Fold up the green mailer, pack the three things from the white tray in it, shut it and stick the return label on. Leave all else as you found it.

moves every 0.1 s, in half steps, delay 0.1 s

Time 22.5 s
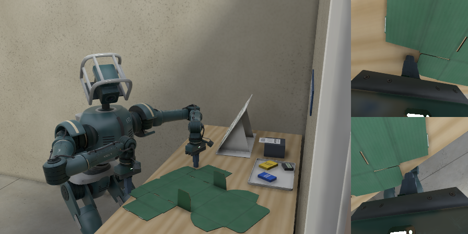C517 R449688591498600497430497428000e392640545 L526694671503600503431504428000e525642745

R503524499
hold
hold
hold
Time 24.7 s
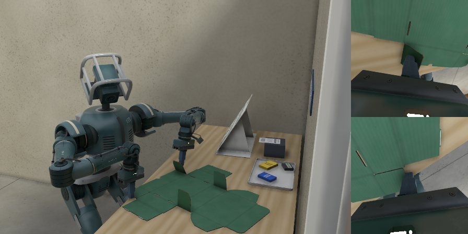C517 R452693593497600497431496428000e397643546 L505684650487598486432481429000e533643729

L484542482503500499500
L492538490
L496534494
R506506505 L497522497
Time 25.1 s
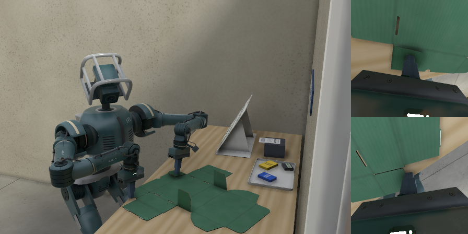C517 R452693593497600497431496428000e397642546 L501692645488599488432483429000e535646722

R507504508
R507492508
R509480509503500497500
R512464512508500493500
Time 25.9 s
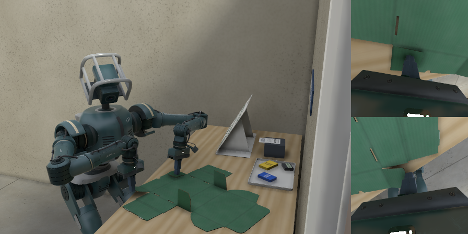C517 R454685595504600503431505428000e395640546 L501692645489599488432484429000e535647721

R566486568517498486500
R500498496500500500510 L504502500500500500500
R496490489499500502505
hold
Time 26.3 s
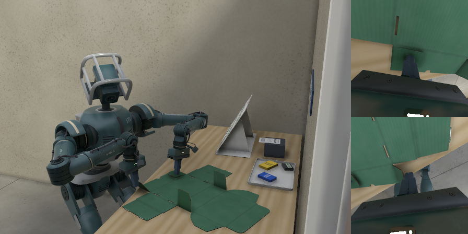C517 R457682598509599509431512428004e395640546 L501692645488599488432484429000e535647721

hold
hold
R500504500501502498500 L500508500
R501508503 L500512500
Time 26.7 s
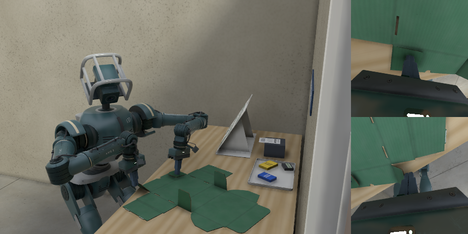C517 R456681598508599509431512428000e395639546 L501692645489599488432484429000e535646721

R507500510502500496500 L501518498499500502500
R517492516504500495500 L499522497
R523486522508500493500
R529486527508500493500 L499522497500500500500
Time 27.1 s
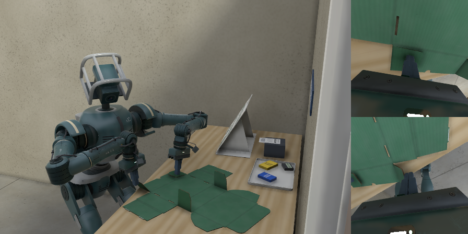C517 R457680599511599510431514429000e396640546 L501692645488599487432483429000e535647722

R535490534507500494500
R542498542
R546514543
R546528543
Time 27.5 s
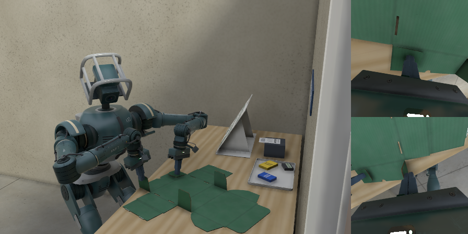C517 R464678606515598514432520430000e403640548 L501692645489599487432483429000e535647722

R540540538497500501500
R533544533497500503500 L501518498
R525544522 L504498502503500499500
R516542514499500502500 L507472508503500497500
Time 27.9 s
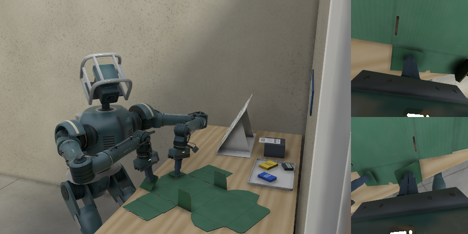C517 R472685615513598513432518429000e415642553 L501692645488599487432483429000e535647722

R508536506 L515444516504500495500
R505530504 L520430523505500494500
R503520503 L527426528506502492500
L531432532508508493540
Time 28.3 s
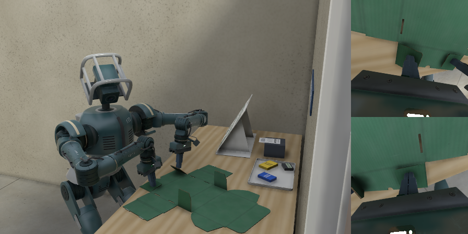C517 R475691617513598512431518429000e418646554 L504683648492599491431488428000e535643722

R503520503 L525450527505526494540
L513472515503546495540
L504488506502558496540
L501496503502564496540
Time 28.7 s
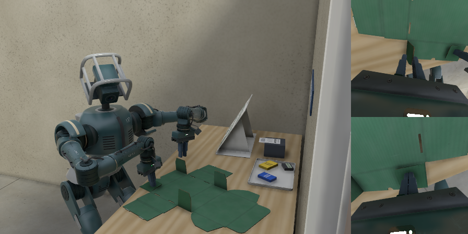C517 R475691617513598512431517429000e418646554 L508672653496600495419493441021e534639724

L498500504502564496540e503498495
L498500504502564496540
L499498502501564498540
L499498502499564497538
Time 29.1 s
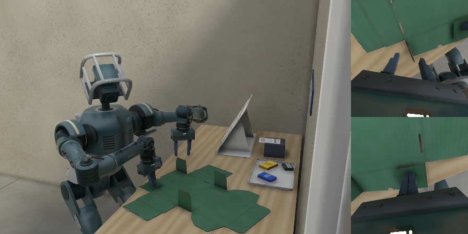C517 R475691617513598512431517429000e418645554 L508671654496600498401496483057e535638723

L499498502500564496500
R503516503 L499498502500566496500
R498494499499500502500e500510500 L500498500502566496500e501494494
R494466493497500503500e501472498 L499500502502562496500e499482502
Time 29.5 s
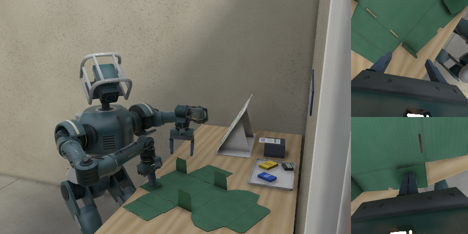C517 R475691617512598512431517429000e418645554 L507670655498600499405498530093e535639721

R485438484494500504500 L497502501501556498500
R478424477493500506540 L497504503499548497500
R477424469493494506540 L499506502499530497500
R486428467493486506540
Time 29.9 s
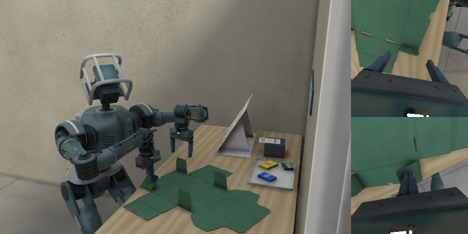C517 R472681614509599508431512429006e417638554 L507670655500600500425500566095e535637721

R520452481494466499540
R557480496497444492540
R579496506501434489540
R582500509501432489540
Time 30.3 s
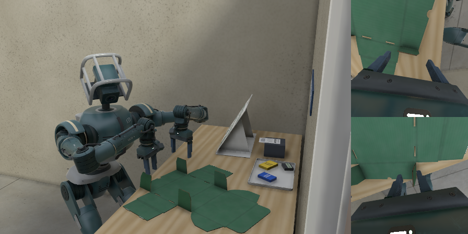C517 R475670610509599507450510414042e419633555 L507671655500600500428501569095e535638721

R578504507499432488540
R575508508498432486540
R571518509498434486500e536508528
R568526510496434485500
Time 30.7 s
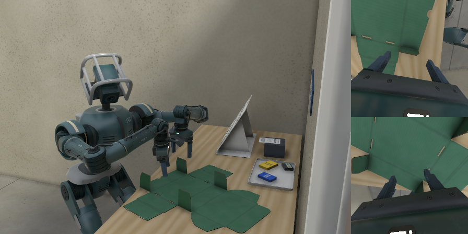C517 R492671611512599512497512401078e427635560 L507671655500600500428501569095e535638721

R565534508494432484500
R562538509494432484500
R559542510494434484500
R558544509496438485500
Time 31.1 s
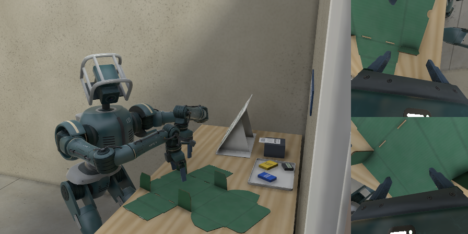C517 R506677613516597516544507411100e434639566 L507671655500600500428501569095e535638721

R541552506496456489500
R521554503499476493500
R506536501
R500514500
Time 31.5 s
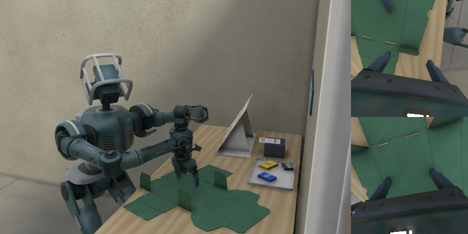C517 R514688615518596519571501430100e438645571 L507671655500600500428501569095e535638721

R500500500498500499500
hold
hold
hold
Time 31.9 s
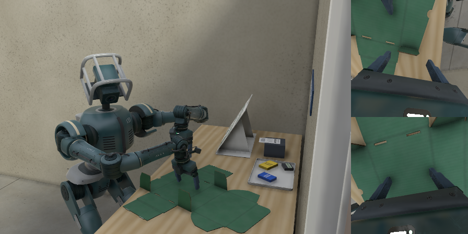C517 R515689615518596519572500430100e438646571 L507671655500600500428501569095e535638721

hold
hold
L498498499
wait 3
R503514503
R507526508 L500506500
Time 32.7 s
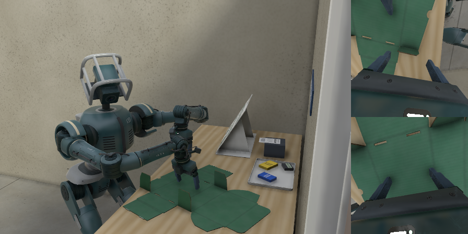C517 R515689615518596519572500430100e438646571 L507670655500600500428501569095e535638721

R506530507e504508506 L500532500
R500526504 L503558499502500501490
R499526502 L506564496
L513552491500502500500
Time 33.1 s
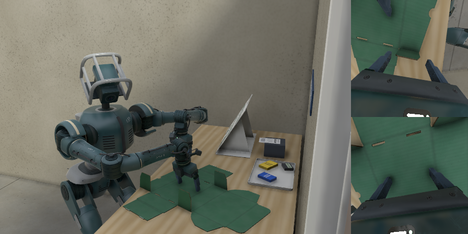C517 R515692616519596520572501430100e438647572 L507678655500600500428500569087e535640722

L517518486
L522484481
L526466477
L530464472
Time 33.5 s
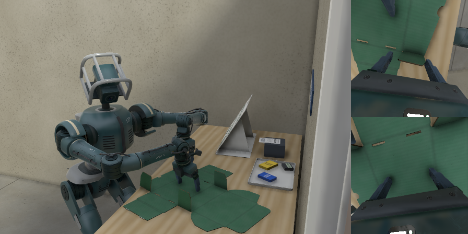C517 R515692616518596520572501430100e438647572 L510680652500600500429500570086e535642721

L538468465
L543474458498498499484
L549484456
L550496455e505490469
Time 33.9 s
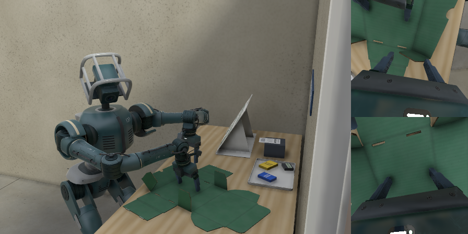C517 R515692616518596520572501430100e438647572 L517673645499600501428499570075e536640715

L546508457
R499520502499500502460 L543516460
R501492503497500501460 L537522467
R498458504500500500460 L529524476
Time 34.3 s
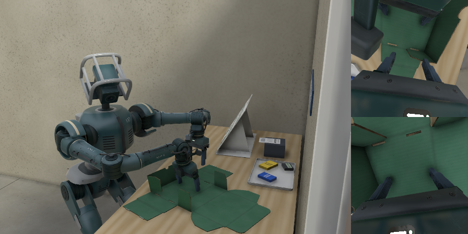C517 R515692616518596520572501430095e439647572 L525674637499600500428499570070e537639709

R493422510501500498460 L515518487
R480408519502502496460 L504512495
R463420538504500495468e490462484
R445438552506500496500e484472482
